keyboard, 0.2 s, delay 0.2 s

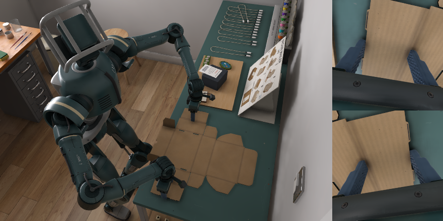R -53 1203 590, 1 100 3, -34 3 -94, 73. L 98 1203 1025, -2 100 -3, -33 -4 -94, 73. Base. Camera 1220, -4 75 66, 100 5 0

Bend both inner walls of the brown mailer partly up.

R> d1 r11 w3 x3 L> a2 r11 s3 x3
